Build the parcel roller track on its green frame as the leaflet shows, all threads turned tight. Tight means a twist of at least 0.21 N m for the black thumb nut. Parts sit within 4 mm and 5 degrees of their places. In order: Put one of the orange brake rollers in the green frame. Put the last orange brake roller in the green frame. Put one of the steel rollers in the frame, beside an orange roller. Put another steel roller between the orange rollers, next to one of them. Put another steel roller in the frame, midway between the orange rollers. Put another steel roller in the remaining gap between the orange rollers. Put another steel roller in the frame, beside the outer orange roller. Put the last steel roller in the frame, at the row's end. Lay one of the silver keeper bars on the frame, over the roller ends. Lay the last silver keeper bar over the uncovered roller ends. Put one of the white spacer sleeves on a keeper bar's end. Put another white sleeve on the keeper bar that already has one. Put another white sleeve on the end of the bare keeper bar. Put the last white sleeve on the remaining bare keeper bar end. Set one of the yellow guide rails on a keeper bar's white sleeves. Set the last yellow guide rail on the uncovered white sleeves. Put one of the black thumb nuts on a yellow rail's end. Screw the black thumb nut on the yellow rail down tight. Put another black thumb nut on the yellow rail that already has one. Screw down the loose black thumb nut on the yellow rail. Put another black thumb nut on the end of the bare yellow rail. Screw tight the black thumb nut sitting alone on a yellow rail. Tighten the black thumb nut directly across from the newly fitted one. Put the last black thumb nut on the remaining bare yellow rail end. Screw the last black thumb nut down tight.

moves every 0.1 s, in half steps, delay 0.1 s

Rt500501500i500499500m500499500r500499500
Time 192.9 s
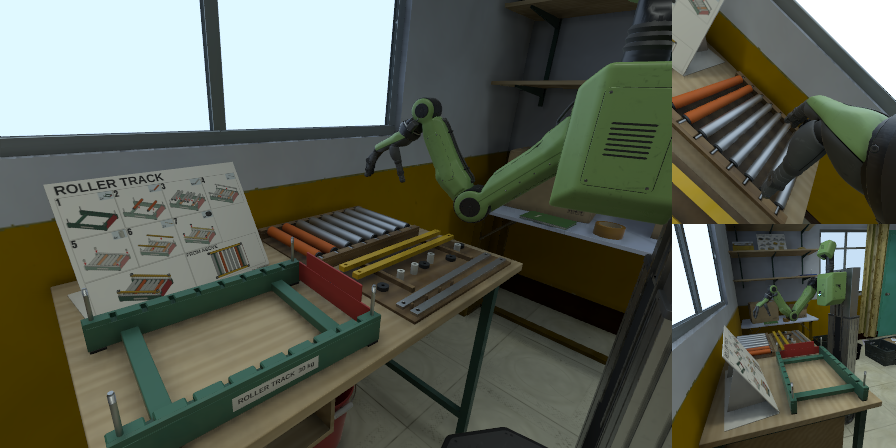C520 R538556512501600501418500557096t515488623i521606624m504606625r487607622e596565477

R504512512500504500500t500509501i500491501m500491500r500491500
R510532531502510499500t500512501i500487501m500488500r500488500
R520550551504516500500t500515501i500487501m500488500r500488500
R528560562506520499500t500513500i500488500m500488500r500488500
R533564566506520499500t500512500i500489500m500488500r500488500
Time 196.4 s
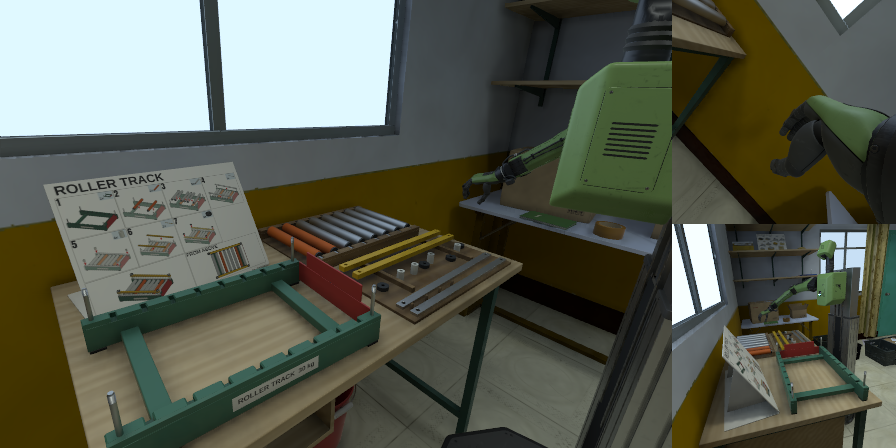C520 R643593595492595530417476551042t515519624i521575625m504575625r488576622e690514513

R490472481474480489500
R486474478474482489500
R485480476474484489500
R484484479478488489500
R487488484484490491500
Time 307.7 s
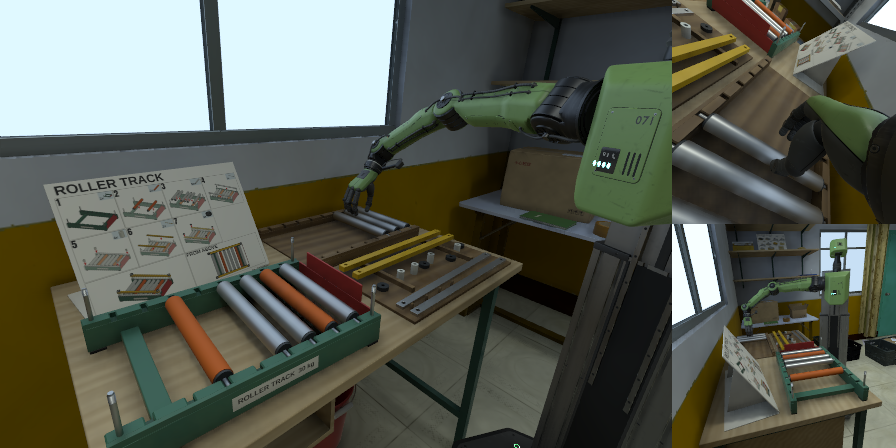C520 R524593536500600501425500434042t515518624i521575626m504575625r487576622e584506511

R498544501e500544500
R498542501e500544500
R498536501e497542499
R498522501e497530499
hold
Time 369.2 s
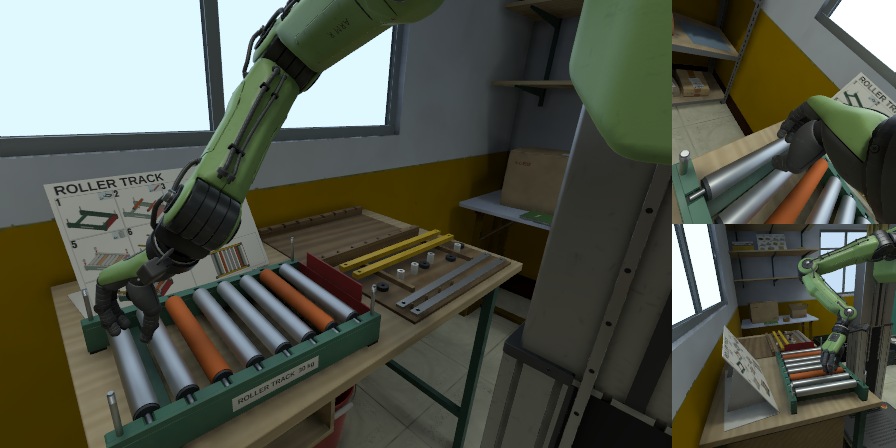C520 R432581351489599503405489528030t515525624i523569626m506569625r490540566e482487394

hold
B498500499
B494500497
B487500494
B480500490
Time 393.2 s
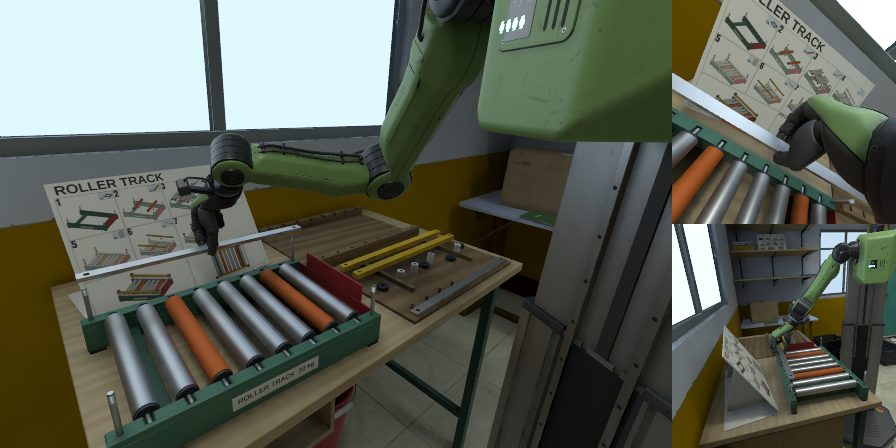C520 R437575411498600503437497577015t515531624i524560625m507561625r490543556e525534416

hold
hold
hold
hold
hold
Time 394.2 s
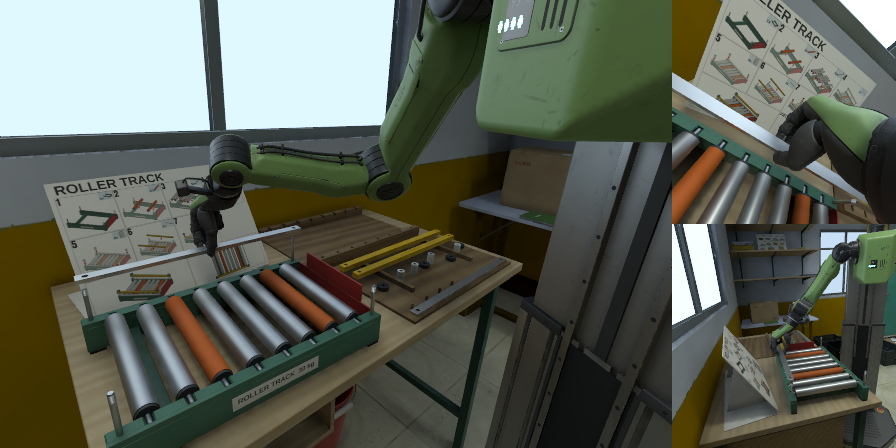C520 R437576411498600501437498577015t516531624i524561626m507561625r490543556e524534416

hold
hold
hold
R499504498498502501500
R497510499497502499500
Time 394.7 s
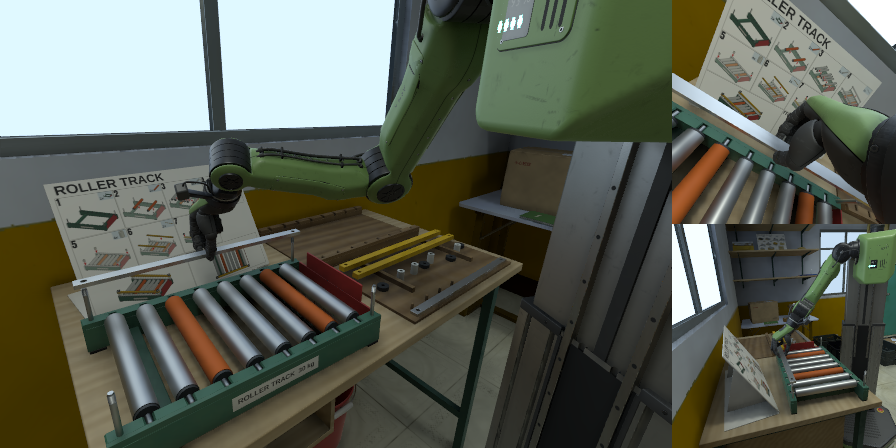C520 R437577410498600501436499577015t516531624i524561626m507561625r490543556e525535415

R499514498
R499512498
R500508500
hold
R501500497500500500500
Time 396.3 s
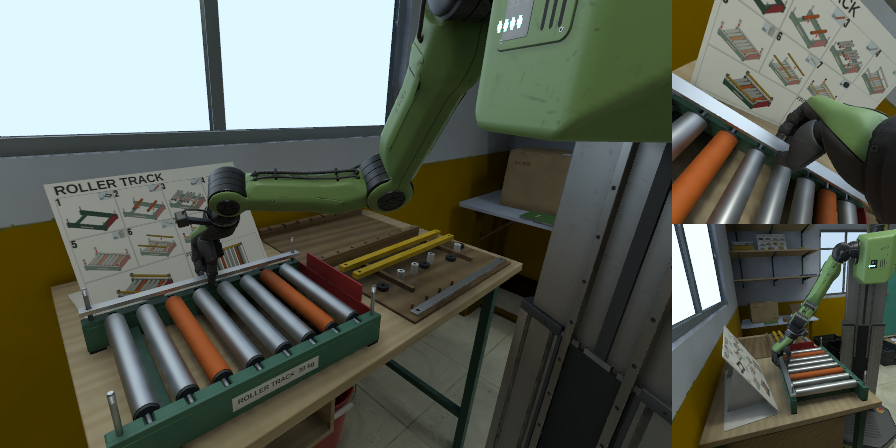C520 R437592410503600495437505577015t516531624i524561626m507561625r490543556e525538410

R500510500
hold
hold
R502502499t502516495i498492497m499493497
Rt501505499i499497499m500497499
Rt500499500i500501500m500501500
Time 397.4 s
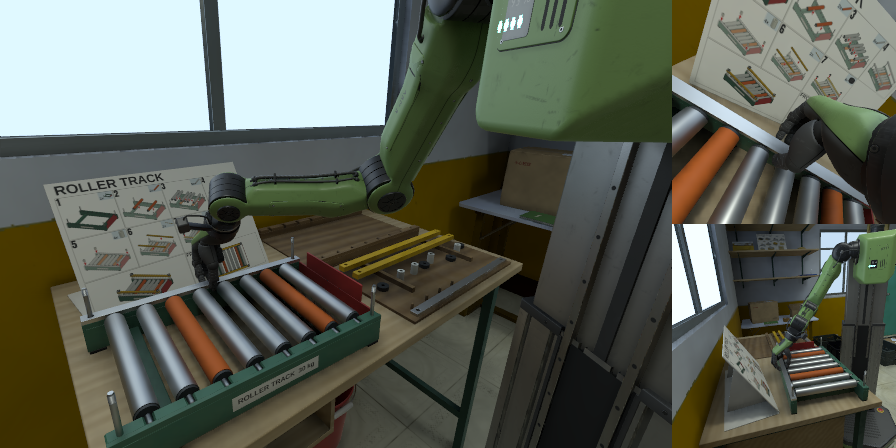C520 R437594410503600495437506577024t515526624i524565626m507566625r490543556e525539409

Rr500499506
Rr500499506
hold
Rr500499503
hold
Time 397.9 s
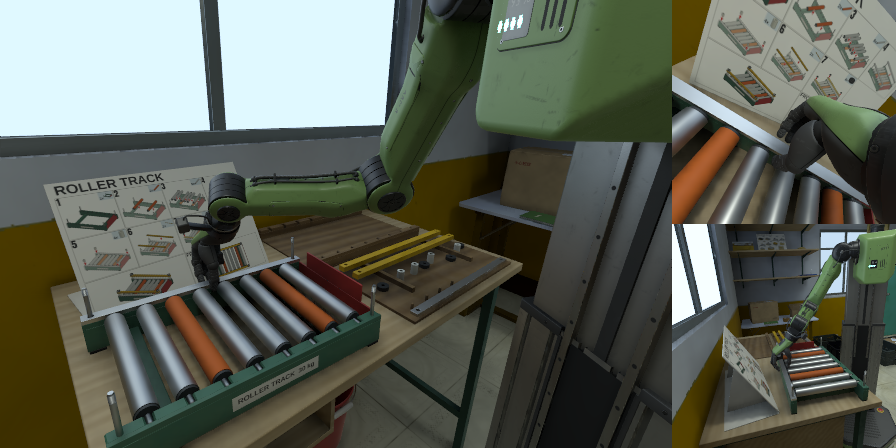C520 R437594410503600494437506577029t515525624i524569626m507569625r490540565e525539409

hold
R500488500
R500476500503500501500
R500470500504500503500
R500472500
R499482498
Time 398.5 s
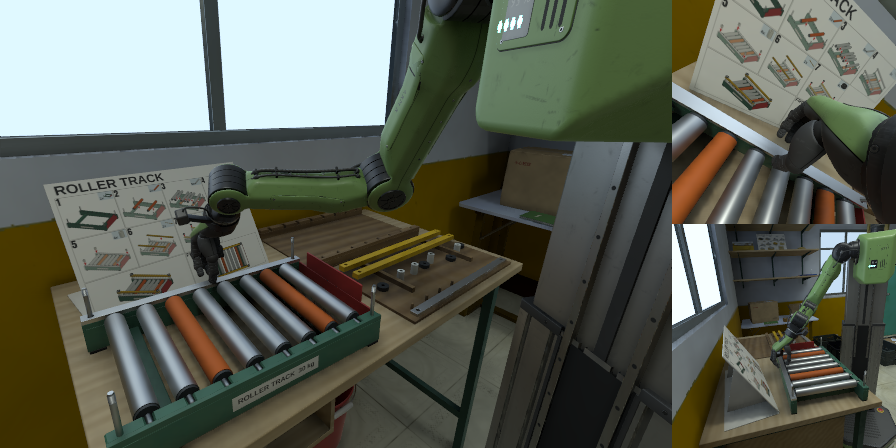C520 R437589410501600496437504577029t515525624i524569626m507569625r490540566e525538411

hold
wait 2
Rt500499500i500501500
Rt499491502i498510502m499493496
Rt499478502i496524502m498478478
Rt500470499i495529499m499477462
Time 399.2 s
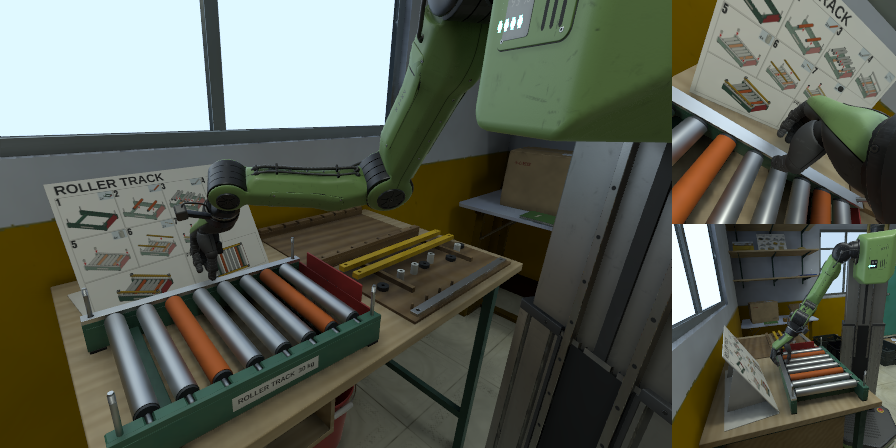C520 R437588410501600497437504578033t515522625i524573626m506567624r490540566e524538411

Rt501473497i496524496m498485461
Rm500496476
Ri495506498m501499488
Rm501500495
Rm501500497
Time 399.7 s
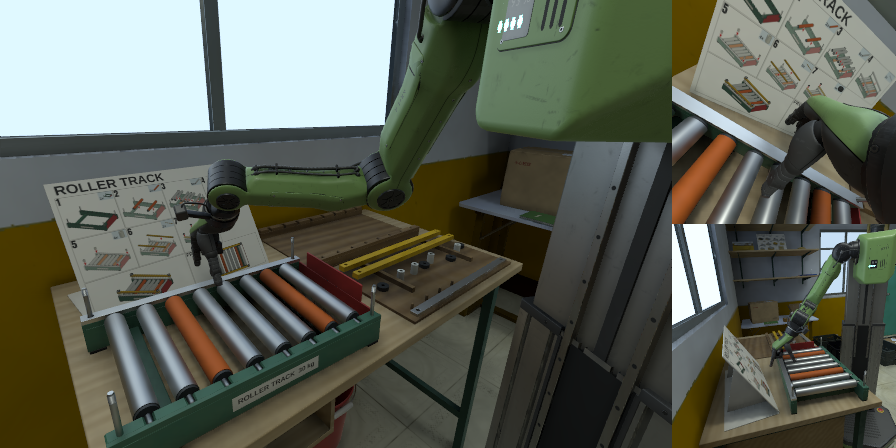C520 R437588410501600497437504578071t515488623i517604624m505544578r490540566e524538411

R502490499501500502500t499510501i499492501
R502474499t500516501i500484500
R500460500504500503500t500516497i500484497
R500452500505500504500t500513490i500486488
R502462499504500503500t501512484i501488484
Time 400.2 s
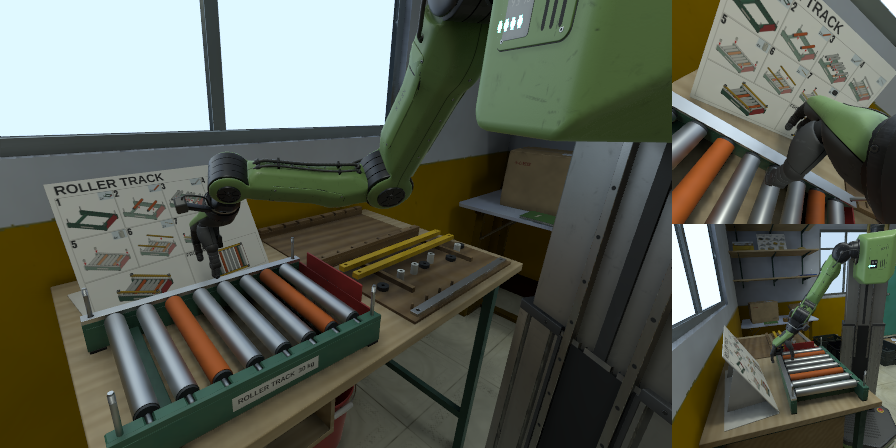C520 R437583410500600498437501578048t515503623i515589624m506544575r490540566e524537413

R502482499t501509487i502490488
Rt501512492i502490495
Rt499502499i499501501m500500499
Rt500508498i500495498m500500497r500501498
Rt500503499i500497499m500499500r500500501
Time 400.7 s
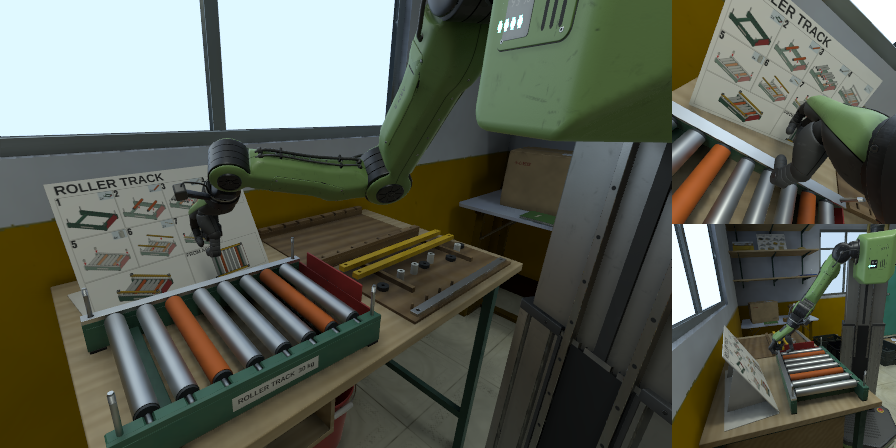C520 R437578410499600500437499578024t516520607i517573609m506544574r490540566e524536414

Rm500500501r500500501
hold
Ri500497499
Rt500499500i500499500 B496500495
Rt500501499i500498499 B487500483
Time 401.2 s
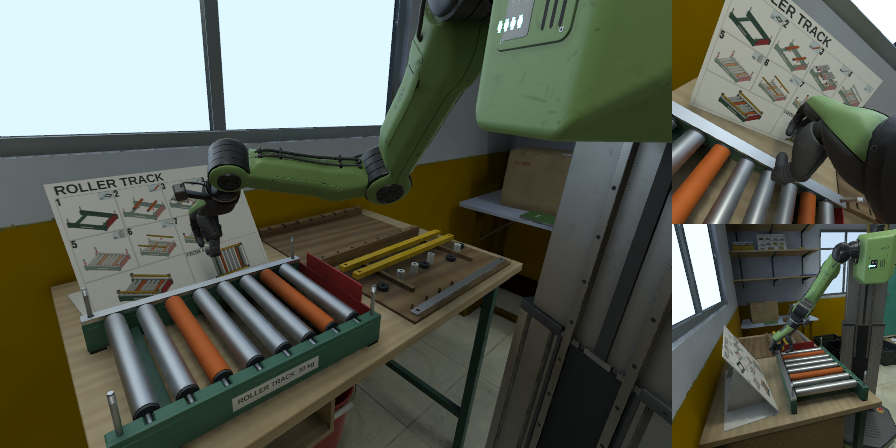C520 R437578410499600500437499578018t516523606i517569607m506544574r490540566e524536414

Rt501501500i500501500 B476501469
R509496504 B466501455
B458502445
B452503436
R502500499500500500500 B447503430
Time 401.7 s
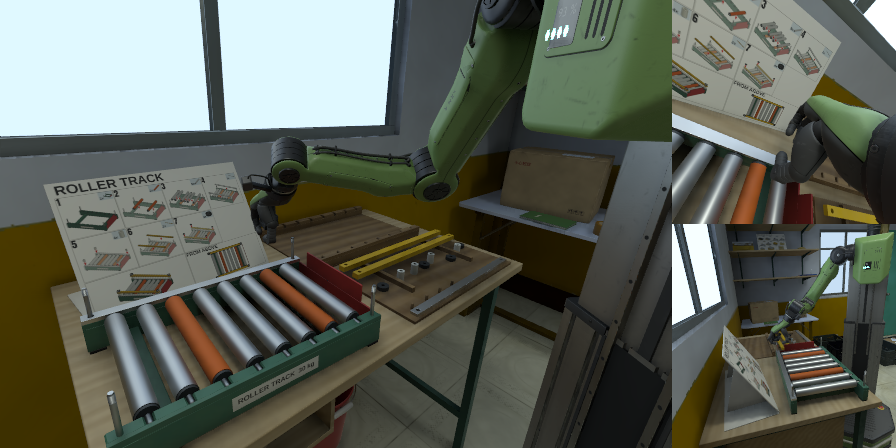C520 R467578433499600500450499587018t517524606i517570607m506544574r490540566e549535422

B444504429
R502498499 B443504426
B445504429
B449503435
B455503443
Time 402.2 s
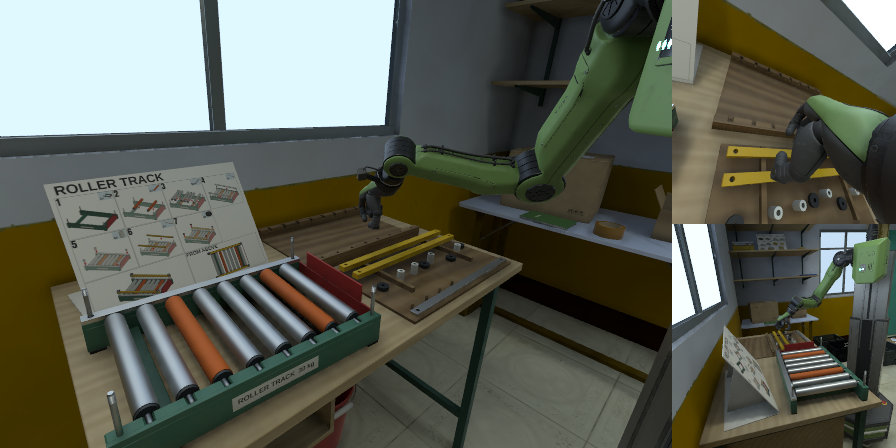C520 R529578460499600501475499597018t517524606i517570607m506544574r490540566e605535427

B463502453
B472501465
R496500500 B482501478
hold
R493502499
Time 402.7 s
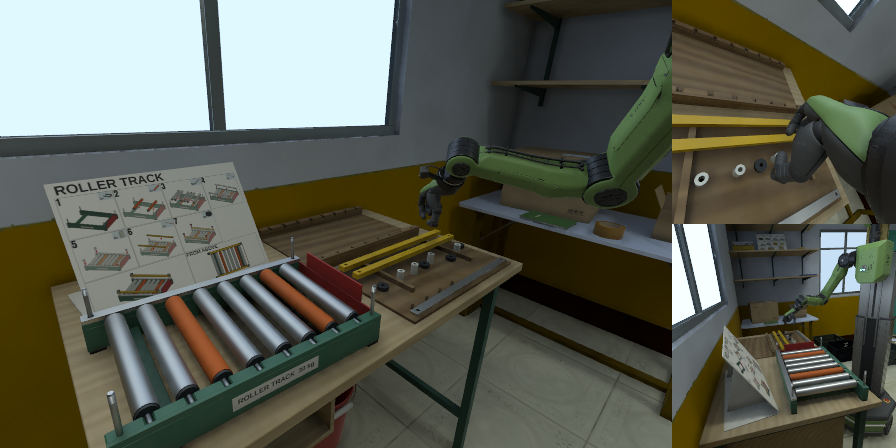C520 R563577466499600501489499599018t517524606i517570607m506544574r490540566e638535423

R491502500
R496500502500500500500
hold
hold
hold
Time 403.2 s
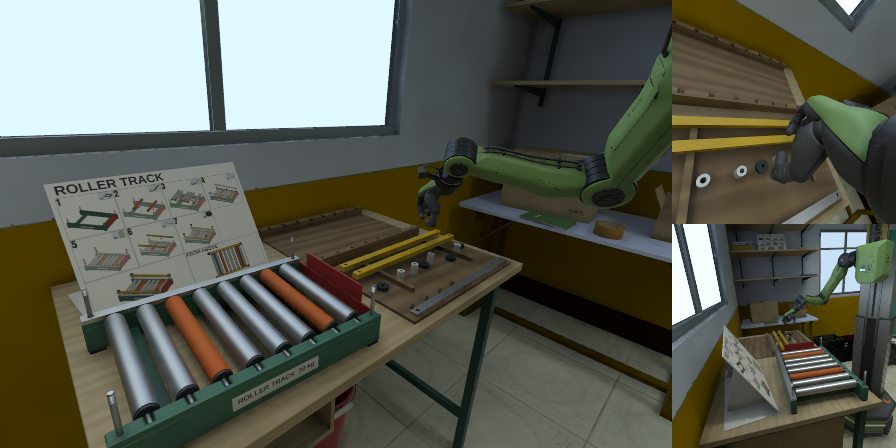C520 R562578466499600501489499599018t517524606i517570607m506544574r490540566e638536423

hold
R508516494502492499500
R519530485502482499500
R529542478504474498500
R532548474502470499500
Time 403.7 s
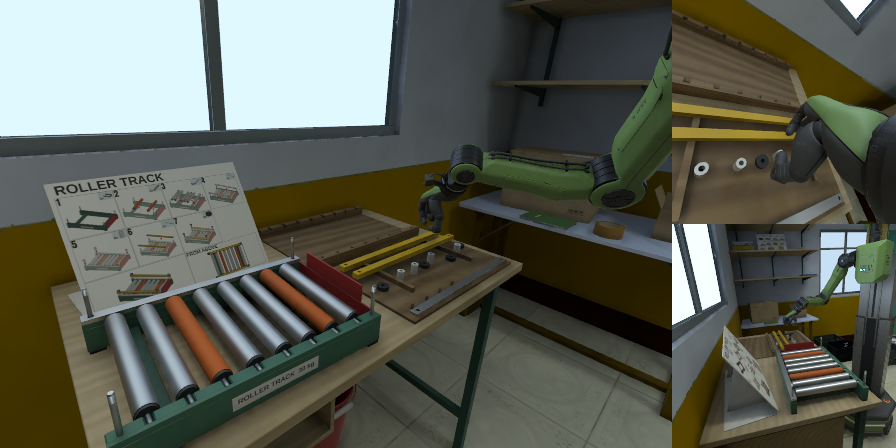C520 R564582464499600502480498598018t517524606i517570607m506544574r490540566e641535422

R533550469502468499500
R536548465502468499500
R540544461500468500500
R543542457500468500500
R542538455500468500500
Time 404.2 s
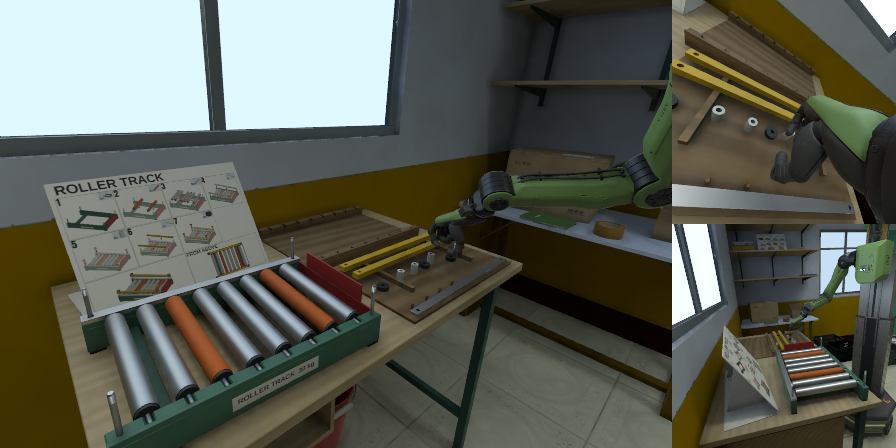C520 R575595456500600503452497588018t517524606i517570607m506544574r490540566e657533418

R542534455498470501500
R537528460498474501500
R530522466498480501500
R517512480498490501500
R507504492
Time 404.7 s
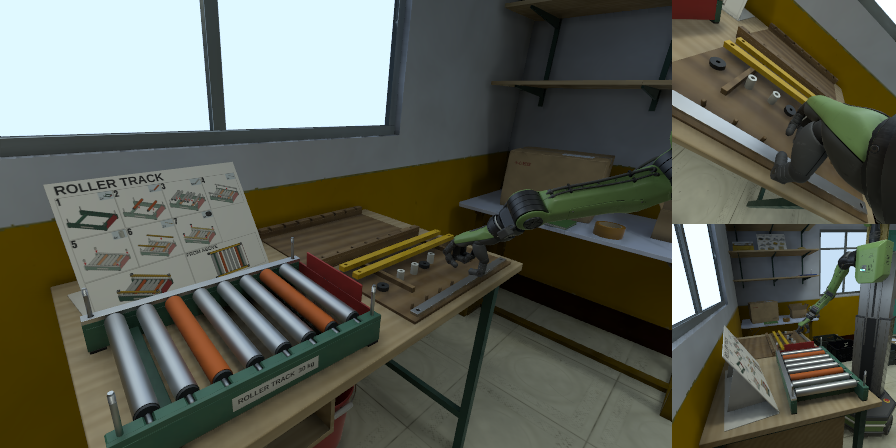C520 R584602446498600502433497574018t517524606i517570607m506544574r490540566e670528415

hold
hold
hold
hold
R501512497
R501526497499498498500
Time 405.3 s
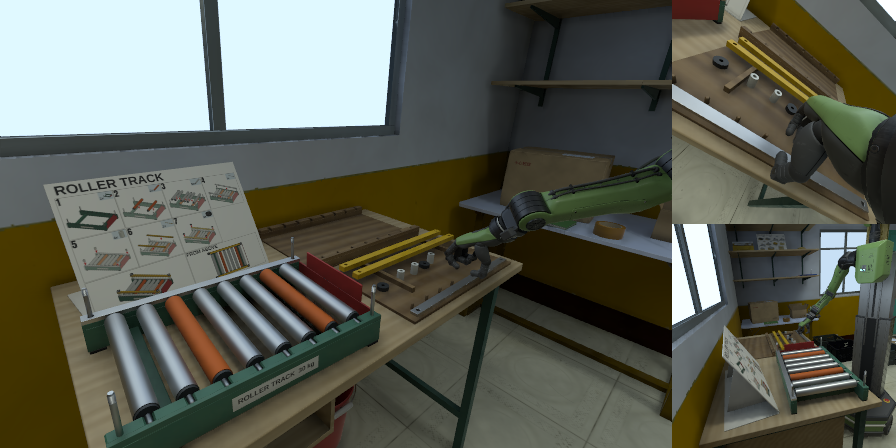C520 R585602445498600502432497574018t517524606i517570607m506544574r490540566e671528414

R500532500
R498532501
R500528500499500498500
R500522500
R500512500
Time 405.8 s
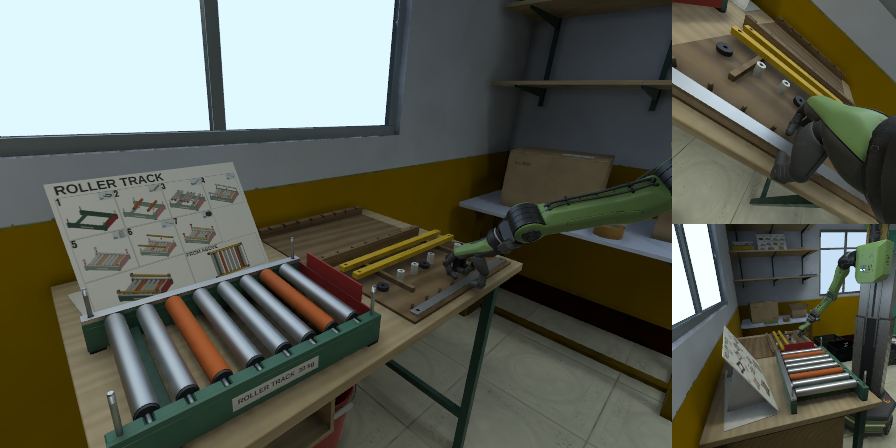C520 R585610445500600501432499573018t517524606i517570607m506544574r490540566e668532410

hold
Ri500501501
R500502500t500499500
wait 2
Rt500505500i500496501
hold
Ri500496501
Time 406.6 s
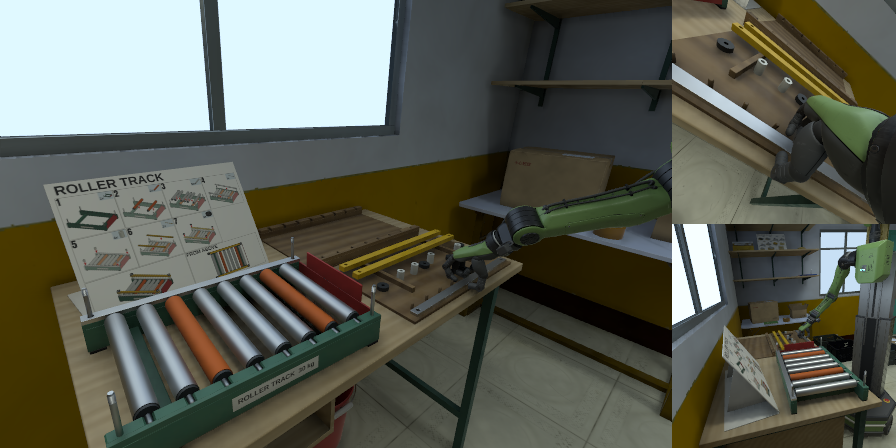C520 R585611445499600501432499573015t517526606i517568607m506544574r490540566e667533409

Ri500496500
Rt500502500i500495500
Rt500497500
Ri501496501
Ri500498501
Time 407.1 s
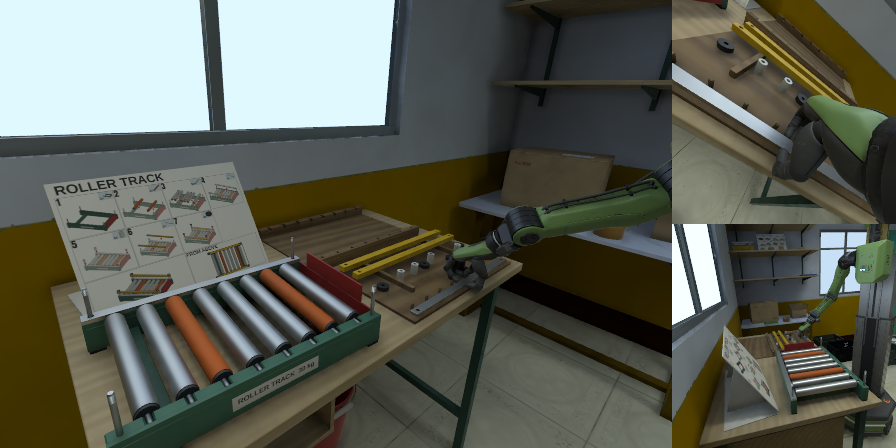C520 R585611445500600501432499573011t517527606i518562607m506544574r490540566e667533409

Rt500503500i500499500m500500499r500500499
Rt500507499i500497498m500500497r500500497
Rt501508498i501495497m500500497
Rm500500497r500500497
Rt501506498i501493498m500500497r500500497
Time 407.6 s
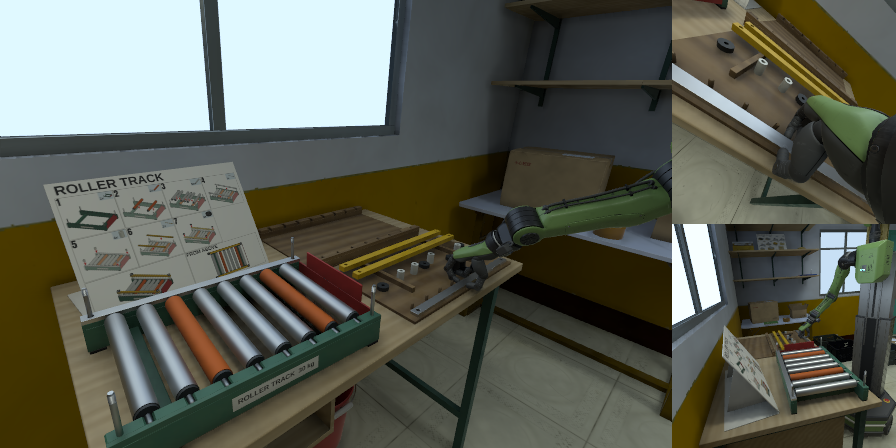C520 R585612445500600501432499573008t517530606i518561607m506544571r490540563e667533409

Rm500500497r500500497
Rm500500497r500500497
Rm500500497r500501497
hold
R501498502m500500497r500501498
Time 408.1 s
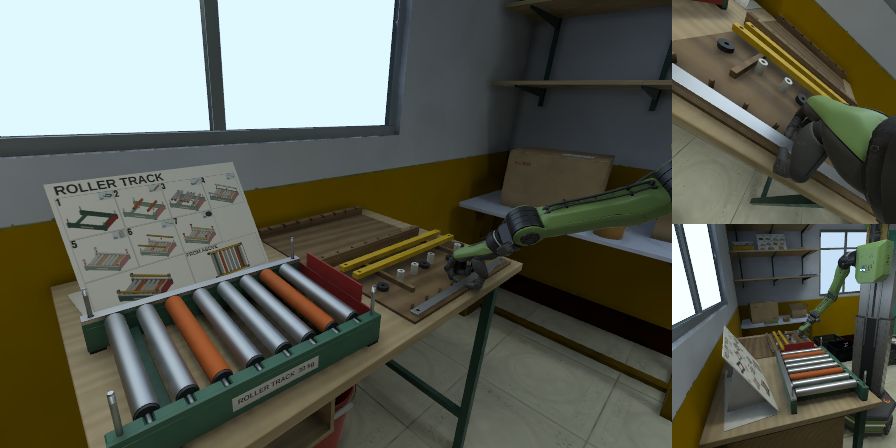C520 R585611445500600501432499573007t517531607i518561608m506544566r490541558e667533409

R501488502500502500500
R498480501
R496476502501502502500i502492496m500501498r500501499
R494480506501504502500
R490490510500508500500
